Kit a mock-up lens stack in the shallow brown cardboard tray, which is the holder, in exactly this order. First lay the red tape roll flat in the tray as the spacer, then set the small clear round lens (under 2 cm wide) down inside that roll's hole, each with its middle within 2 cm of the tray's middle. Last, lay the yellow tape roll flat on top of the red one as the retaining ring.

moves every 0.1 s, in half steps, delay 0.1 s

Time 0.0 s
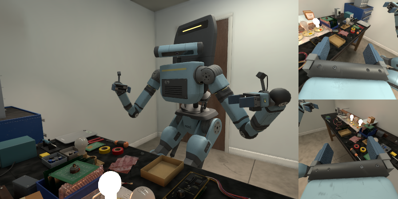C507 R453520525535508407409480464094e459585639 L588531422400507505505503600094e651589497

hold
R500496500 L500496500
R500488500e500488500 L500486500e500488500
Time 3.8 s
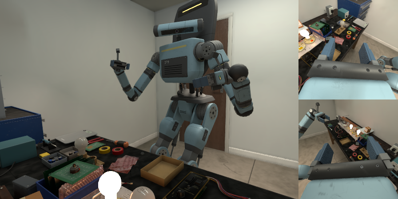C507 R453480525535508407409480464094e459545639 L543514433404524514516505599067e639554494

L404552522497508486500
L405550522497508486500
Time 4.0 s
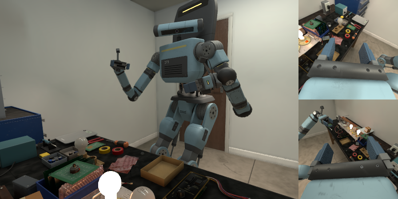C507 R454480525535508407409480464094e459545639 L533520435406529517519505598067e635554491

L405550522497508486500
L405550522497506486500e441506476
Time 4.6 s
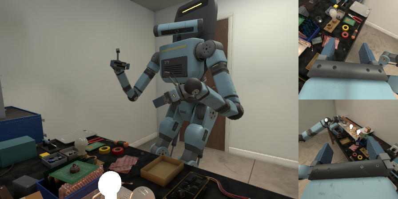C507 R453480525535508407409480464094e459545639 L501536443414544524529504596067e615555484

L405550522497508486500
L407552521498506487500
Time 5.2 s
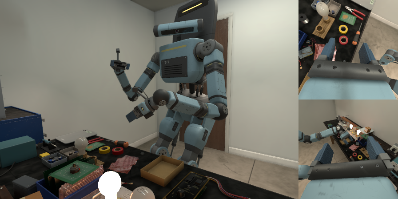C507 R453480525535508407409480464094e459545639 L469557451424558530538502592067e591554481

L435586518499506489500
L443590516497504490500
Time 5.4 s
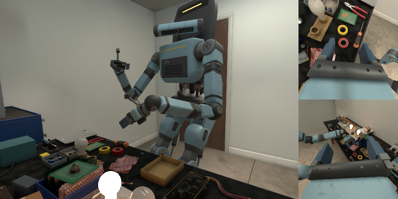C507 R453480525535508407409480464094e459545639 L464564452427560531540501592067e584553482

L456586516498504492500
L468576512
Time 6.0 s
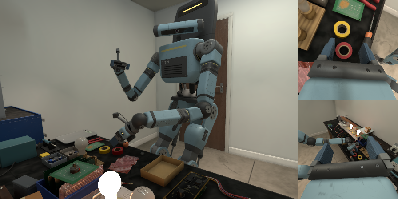C507 R453480525535508407409480464094e459545639 L454585456430564532542500591067e575552486

L500500500
hold
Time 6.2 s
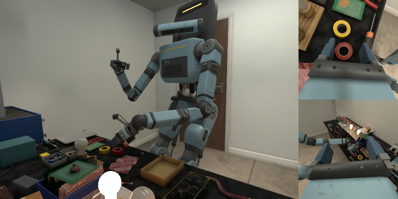C507 R453480525535508407409480464094e459545639 L454586456430564532542500591067e575552486

hold
L498508496
L495516496
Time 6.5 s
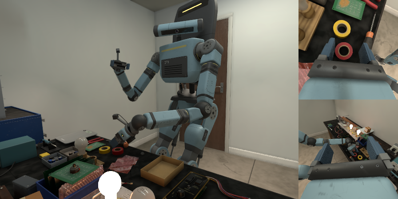C507 R453480525535508407409480464094e459545639 L453586456430564532542500591067e575552486

L494524492
L494528492
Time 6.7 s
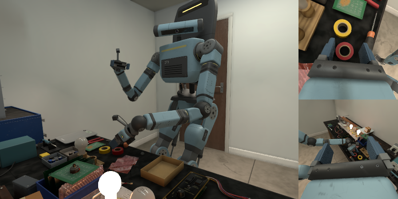C507 R454480525535508407409480464094e459545639 L453588455430564532542500591067e573552486

L497526495
L501520497
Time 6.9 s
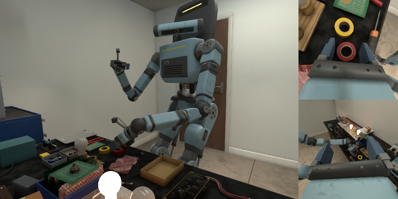C507 R453480525535508407409480464094e459545639 L452592454430564532542500591067e572552486

L502510499
L500506500
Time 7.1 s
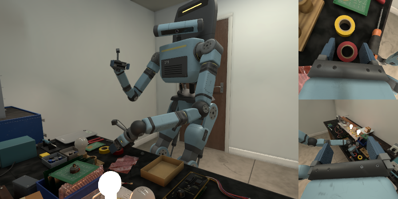C507 R453480525535508407409480464094e459545639 L452593454430564532542500591067e572552486

hold
L500500500500500500485
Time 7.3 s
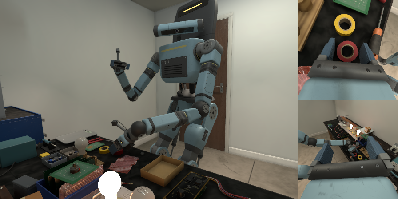C507 R453480525535508407409480464094e459545639 L452594454430564532542500591067e572552486

hold
hold
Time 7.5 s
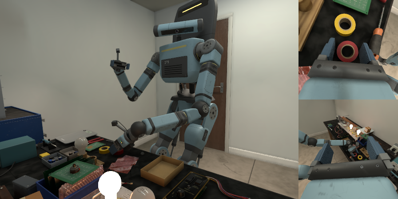C507 R453480525535508407409480464094e459545639 L452593454430564532542500591067e572552486

hold
hold
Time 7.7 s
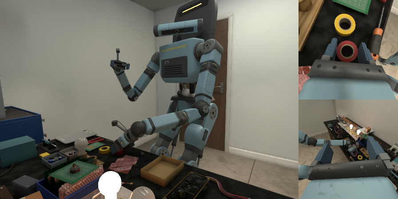C507 R453480525535508407409480464094e459545639 L452593454430564532542500591057e572552486

hold
L499500498500500500493
hold
L500500500500500500504
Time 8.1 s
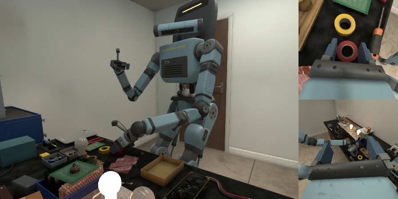C507 R454480525535508407409480464094e459545639 L452593454430564532542500591057e572551486

hold
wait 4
L502484499
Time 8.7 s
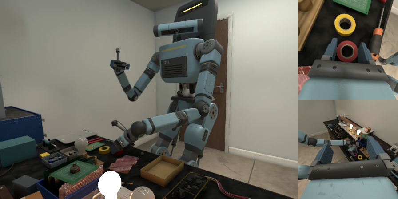C507 R453480525535508407409480464094e459545639 L452593454430564532542500591057e572552486

L504466495
L517448485500494500500
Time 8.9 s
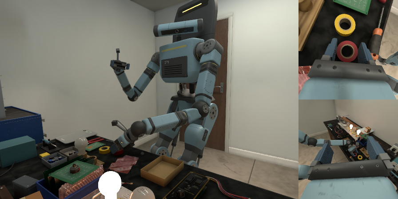C507 R453480525535508407409480464094e459545639 L453591454430564532542500591057e573552486

L533442472500488500500
L551454454500482500500
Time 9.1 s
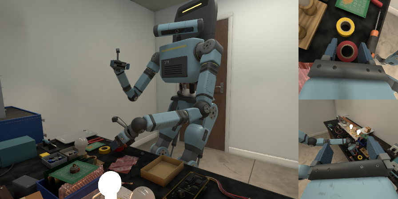C507 R453480525535507407409480464094e459545639 L455585452429564530539500592057e577552485

L565470438500476500500e562508486
L573488431500472500500e567508490
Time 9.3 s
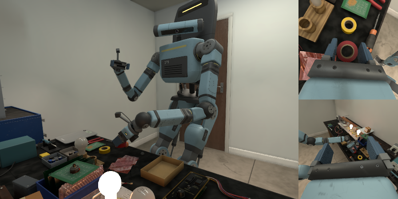C507 R453480525535507407409480464094e459545639 L461580446427564524532500595057e584553483

L576496429500470500500
L576500429500468500500
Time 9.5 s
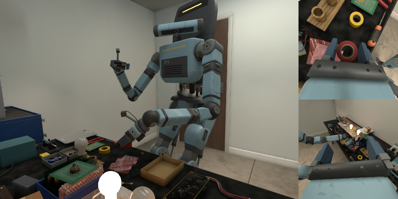C507 R453480525535508407409480464094e459545639 L472579436425564514518500598057e591554483

L575500428500468500500
L576500429500468500500
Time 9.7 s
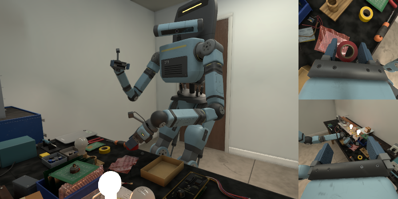C507 R453480525535507407409480464094e459545639 L478579430424564507509500600057e597555484

L578500429500468500500
L578502429500470500500
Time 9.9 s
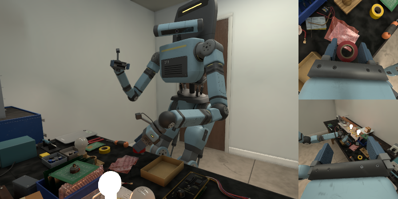C507 R453480525535507407409480464094e459545639 L489579420424564495494500600057e603556484

L574502430500472500500e542500499
L569506438500478500500e538498496
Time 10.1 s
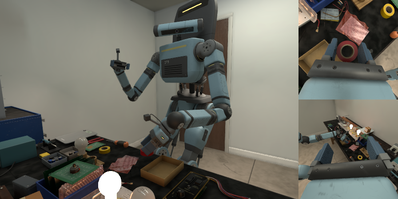C507 R454480525535507407409480464094e459545639 L495579414424564489486500599057e607556484

L559512448500482500500e529498499
L540518464500488500500
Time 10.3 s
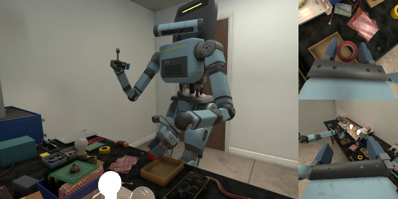C507 R453480525535508407409480464094e459545639 L503580408425564483478500598057e610556484

L523520479
L511512490
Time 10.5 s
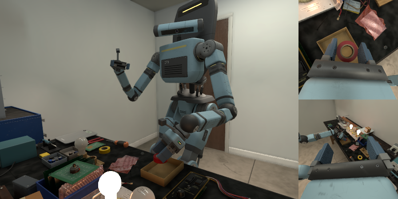C507 R454480525535508407409480464094e459545639 L506582404426564481474499597057e611555484

hold
hold
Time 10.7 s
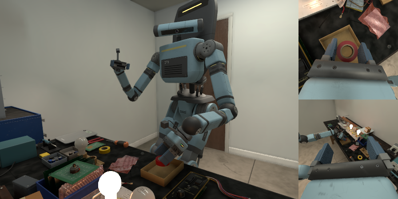C507 R454480525535508407409480464094e459545639 L507583404426564480474500597057e612555484

hold
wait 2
L498500501
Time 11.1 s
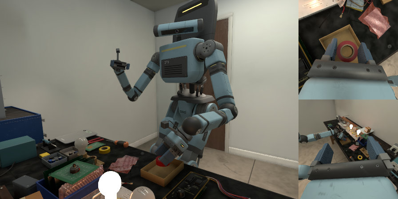C507 R453480525535508407409480464094e459545639 L507583404426564481474500597057e612555484

hold
hold
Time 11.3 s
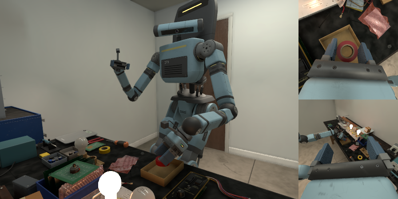C507 R453480525535507407409480464094e459545639 L507583404426564481474500597057e612555484

hold
L500510500
L500520500
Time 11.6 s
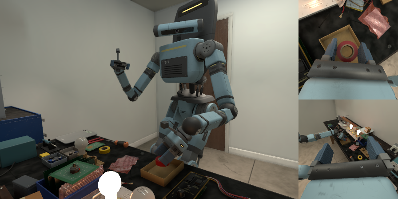C507 R453480525535508407409480464094e459545639 L507584404426564481474500597057e611556484

L500528500
L500532500
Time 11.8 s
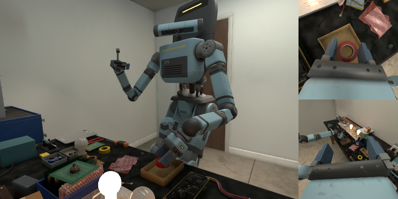C507 R453480525535508407409480464094e459545639 L507586404426564481474500597057e611556485

L501528502
L501522502
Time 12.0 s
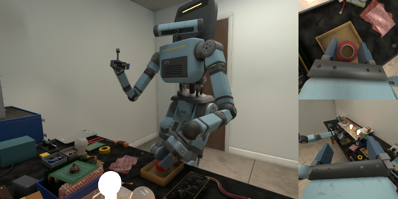C507 R453480525535508407409480464094e459545639 L507590404426564481474500597057e610556485

L500514500
L500506500500500500510
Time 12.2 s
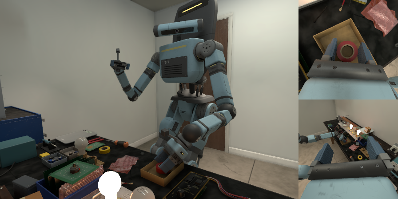C507 R453480525535508407409480464094e459545639 L507592404426564481474500597057e610556485

L500502500500500500509
hold
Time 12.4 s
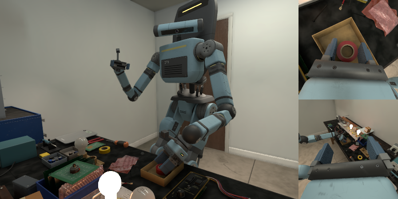C507 R453480525535508407409480464094e459545639 L507592404426564481474500597067e610556486

hold
hold
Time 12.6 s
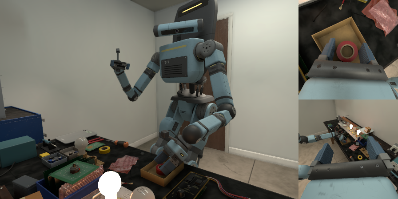C507 R453480525535508407409480464094e459545639 L507592404426564481474500597066e610556486

hold
hold
hold
L502500499
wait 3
L498486501
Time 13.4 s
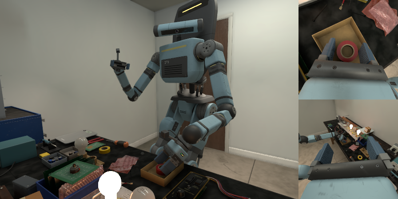C507 R453480525535508407409480464094e459545639 L507592404426564481474500597066e610556485

L498468505500498500466
L491452518498498501500
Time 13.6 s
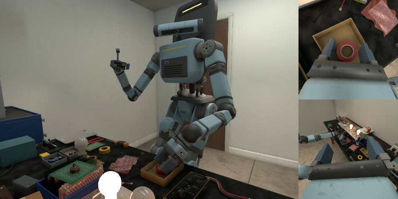C507 R453480525535508407409480464094e459545639 L507589404426564480474500597062e611556486

L482446536e507504514
L471456558499498503500e501512529
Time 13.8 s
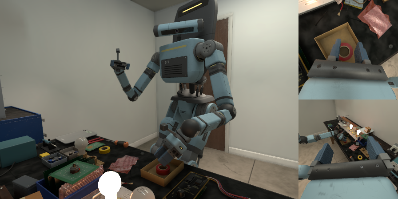C507 R454480525535508407409480464094e459545639 L505583408426564479474500596032e611557487

L462472576498494505500e492520549
L455486584498494505500e485524562
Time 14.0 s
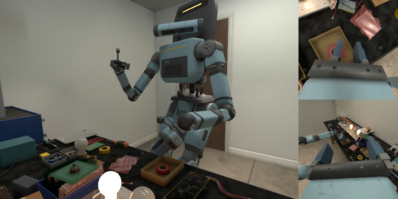C507 R454480525535508407409480464094e459545639 L501580416425562478471500596032e611559493

L454494586498494505500e474524572
L455500588498494505500e454528598
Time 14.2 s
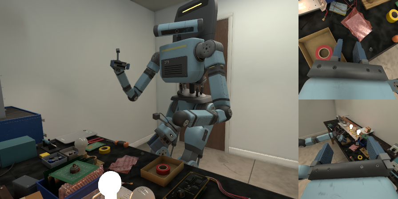C507 R454480525535508407409480464094e459545639 L496579426425561475469500595032e608562500

L456502585498496505500e448524605
L461510576498496505500e446516602
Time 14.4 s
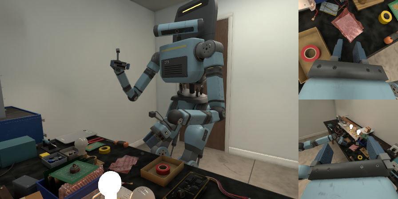C507 R454480525535507407409480464094e459545639 L492579435424559474468500595032e602564512

L468514561500496504500e456508585
L480520540
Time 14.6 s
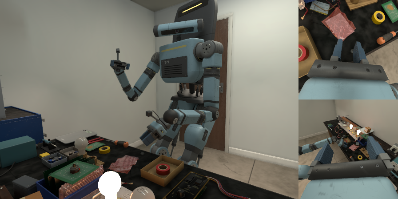C507 R453480525535507407409480464094e459545639 L487581443423557472466500594032e597565522

L489524522
L496518509
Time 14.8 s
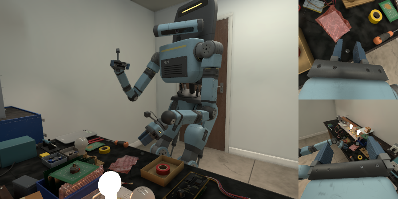C507 R453480525535507407409480464094e459545639 L487583445423558472466500594032e596566524

L499506503498500501500
hold
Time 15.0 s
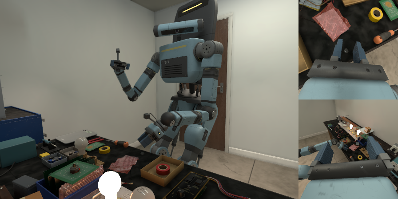C507 R453480525535508407409480464094e459545639 L486584445423557472466500594032e596566525

L501498502500500500500
L500498500
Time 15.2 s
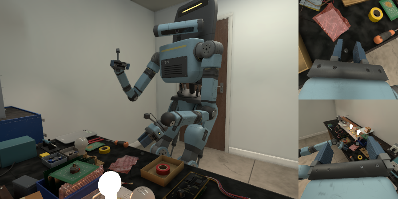C507 R453480525535508407409480464094e459545639 L486584445423557472466500594032e596566525

L499502498
L497512499
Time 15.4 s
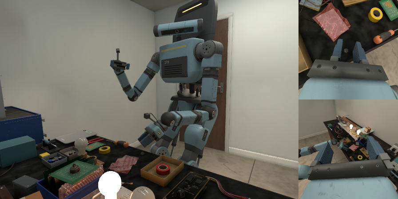C507 R453480525535508407409480464094e459545639 L486584445423557472466500594032e596566525

L496522497
L494532496
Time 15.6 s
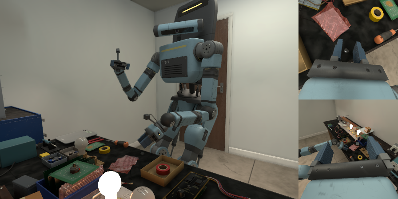C507 R453480525535508407409480464094e459545639 L486587445423557472466500594032e596566525

L494538496
L496534500
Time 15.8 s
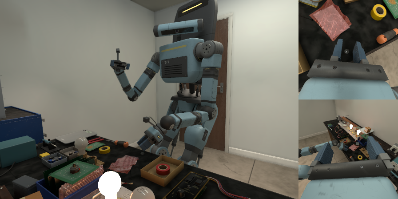C507 R453480525535508407409480464094e459545639 L485590445423557472466500594032e595565524

L498526501
L500516500
